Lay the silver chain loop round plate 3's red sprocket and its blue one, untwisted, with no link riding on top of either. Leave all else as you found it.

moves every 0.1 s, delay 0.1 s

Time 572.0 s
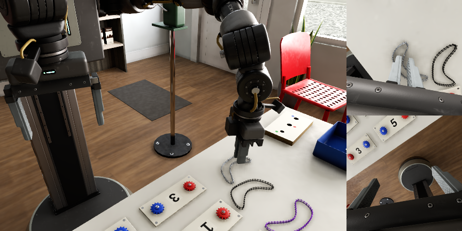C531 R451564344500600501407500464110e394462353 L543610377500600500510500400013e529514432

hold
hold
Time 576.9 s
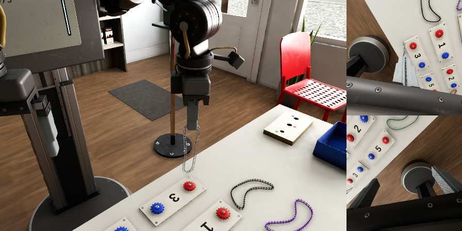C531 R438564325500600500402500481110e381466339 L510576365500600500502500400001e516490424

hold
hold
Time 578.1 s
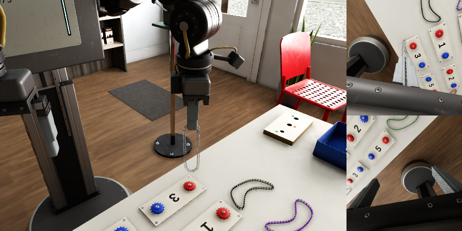C531 R438564325500600500402500481110e381466339 L510576365500600500502500400001e516490424

hold
hold
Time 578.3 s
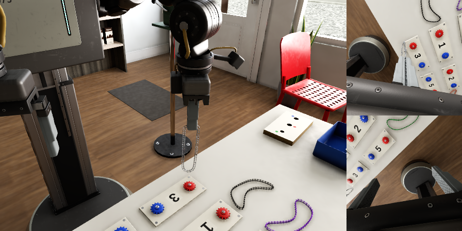C531 R438564325500600500402500481110e381466339 L510576365500600500502500400001e516490424

hold
hold
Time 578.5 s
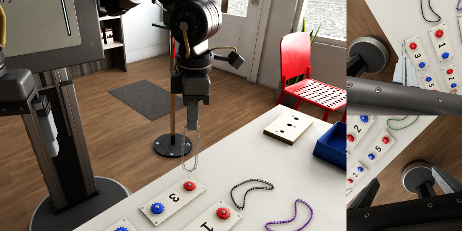C531 R438564325500600500402500481110e381466339 L510576365500600500502500400001e516490424

hold
hold
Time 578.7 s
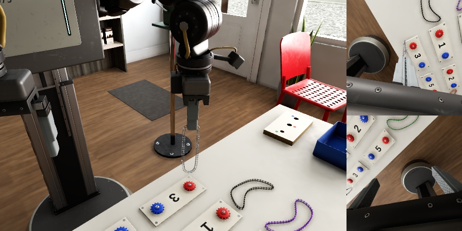C531 R438564325500600500402500481110e381466339 L510576365500600500502500400001e516490424

hold
hold
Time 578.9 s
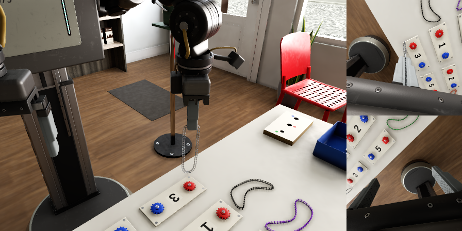C531 R438564325500600500402500481110e381466339 L510576365500600500502500400001e516490424

hold
hold
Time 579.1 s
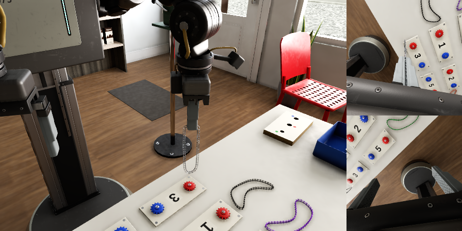C531 R438564325500600500402500481110e381466339 L510576365500600500502500400001e516490424

hold
hold
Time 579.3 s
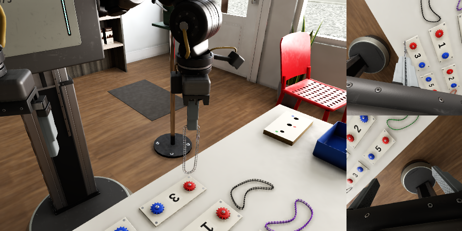C531 R438564325500600500402500481110e381466339 L510576365500600500502500400001e516490424

hold
hold
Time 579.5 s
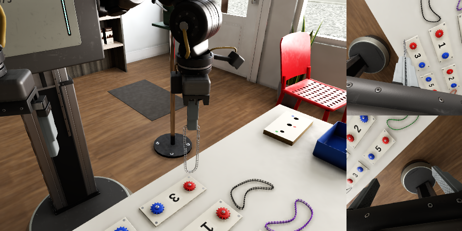C531 R438564325500600500402500481110e381466339 L510576365500600500502500400001e516490424

hold
hold
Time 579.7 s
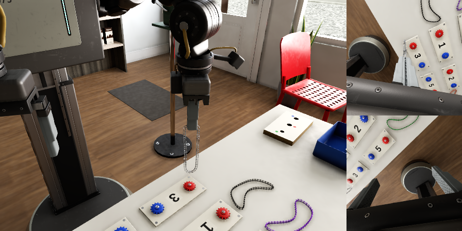C531 R438564325500600500402500481110e381466339 L510576365500600500502500400001e516490424

hold
hold
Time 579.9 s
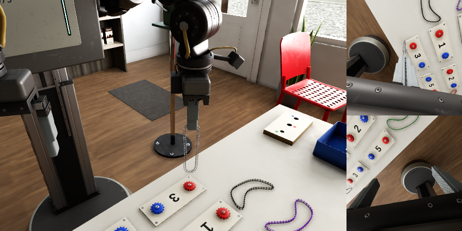C531 R438564325500600500402500481110e381466339 L510576365500600500502500400001e516490424

hold
hold
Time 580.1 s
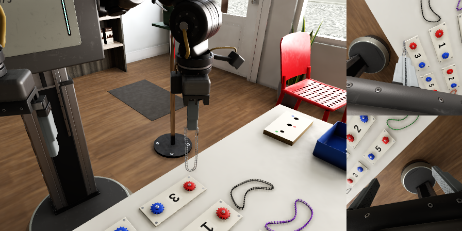C531 R438564325500600500402500481110e381466339 L510576365500600500502500400001e516490424

hold
hold
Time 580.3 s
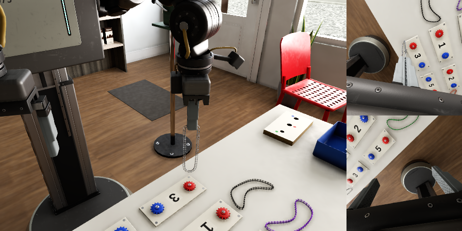C531 R438564325500600500402500481110e381466339 L510576365500600500502500400001e516490424

hold
hold
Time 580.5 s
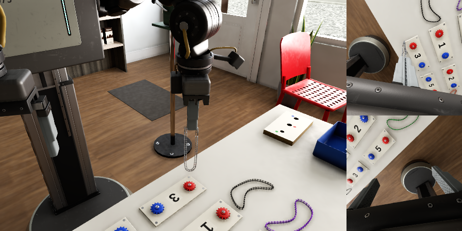C531 R438564325500600500402500481110e381466339 L510576365500600500502500400001e516490424

hold
hold
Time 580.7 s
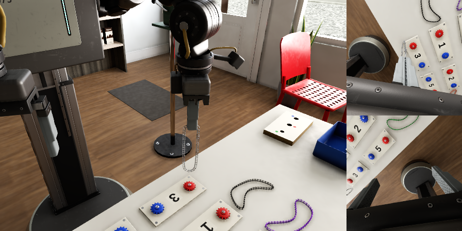C531 R438564325500600500402500481110e381466339 L510576365500600500502500400001e516490424

hold
hold
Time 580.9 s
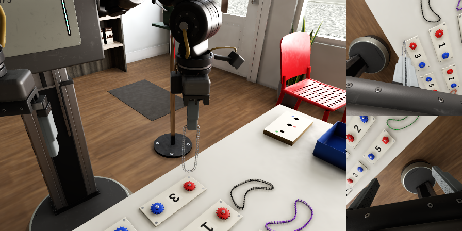C531 R438564325500600500402500481110e381466339 L510576365500600500502500400001e516490424

hold
hold
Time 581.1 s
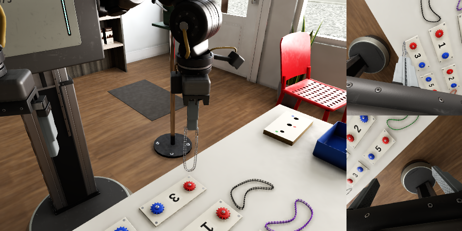C531 R438564325500600500402500481110e381466339 L510576365500600500502500400001e516490424

hold
hold
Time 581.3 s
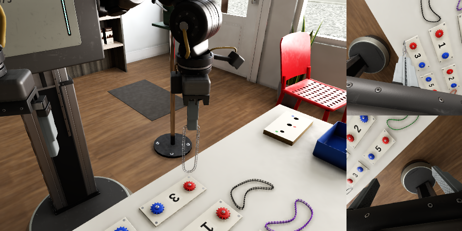C531 R438564325500600500402500481110e381466339 L510576365500600500502500400001e516490424

hold
hold
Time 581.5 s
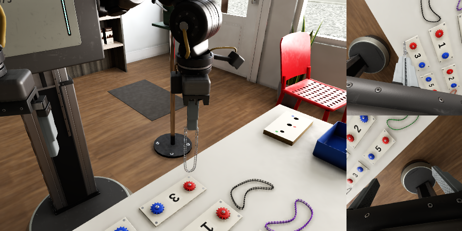C531 R438564325500600500402500481110e381466339 L510576365500600500502500400001e516490424

hold
hold
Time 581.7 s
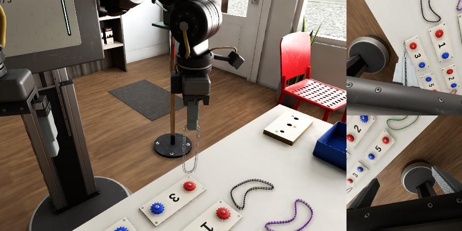C531 R438564325500600500402500481110e381466339 L510576365500600500502500400001e516490424

hold
hold
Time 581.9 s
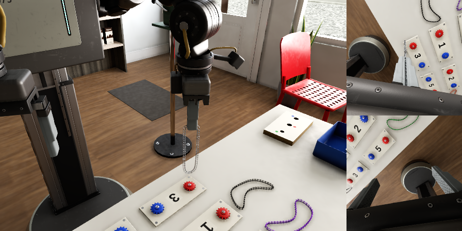C531 R438564325500600500402500481110e381466339 L510576365500600500502500400001e516490424

hold
L500505500500501500500
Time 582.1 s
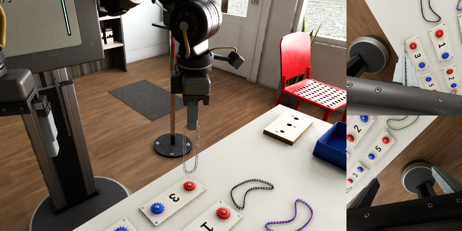C531 R438564325500600500402500481110e381466339 L510576365500600500502500400001e516490424

L500510500
L500513500
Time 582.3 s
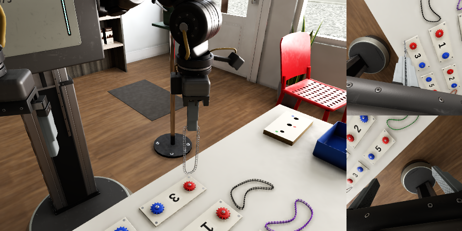C531 R438564325500600500402500481110e381466339 L510578365500600500502500400001e516490424

L501512498
L501512495
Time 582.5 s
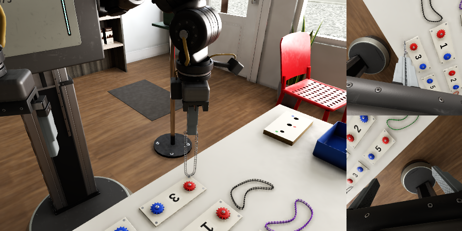C531 R438564325500600500402500481110e381466339 L510580365500600500502500400001e517492423

L500513491
L500515486
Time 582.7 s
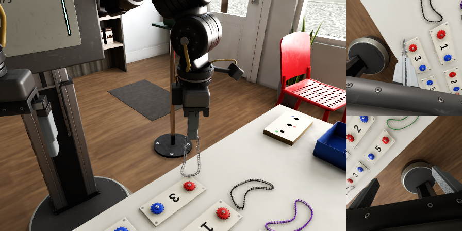C531 R438564325500600500402500481110e381466339 L510583364500600500502500400001e517494422

L500517483
L500518480
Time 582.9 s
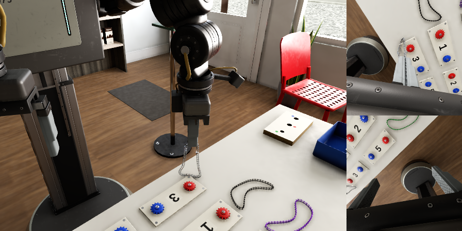C531 R438564325500600500402500481110e381466339 L510586361500600500502500400001e515496420

L500519477499500500500
L500522474495500498500
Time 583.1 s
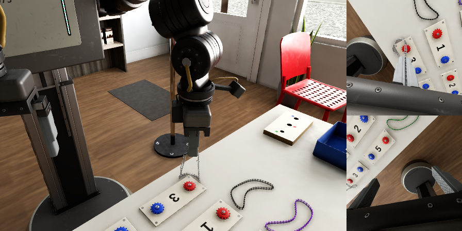C531 R438564325500600500402500481110e381466339 L510590356500600500502500400001e513499416

L500523472491500496500
L498522472492501496500
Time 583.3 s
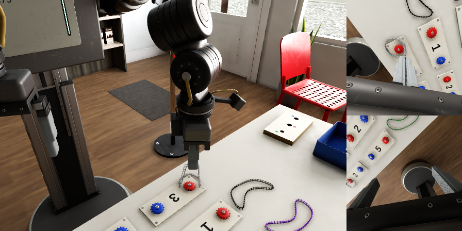C531 R438564325500600500402500481110e381466339 L510594351502600497502497400001e510503413

L494520474495503498500
L488517477499505499500
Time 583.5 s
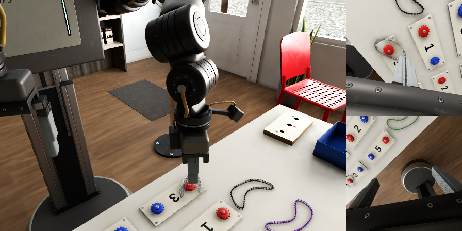C531 R438564325500600500402500481110e381466339 L510599345504600492500492400001e509507411

L483514481501506500500
L477511486502507501500
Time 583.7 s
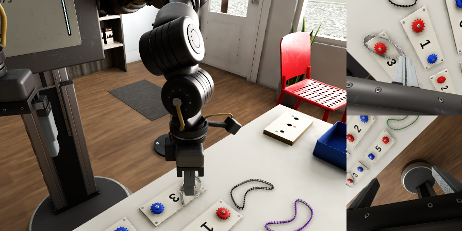C531 R438564325500600500402500481110e381466339 L507602341504600492497492400001e505510407

L474508490503507501500
L473506496503508501500
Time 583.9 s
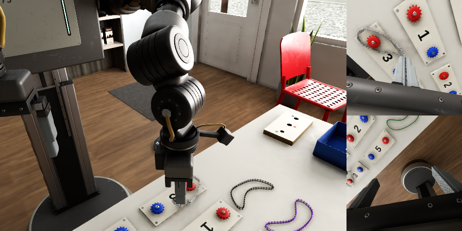C531 R438564325500600500402500481110e381466339 L502604338502600493492493401001e500513403

L472506499503509501500
L474506501503510501500
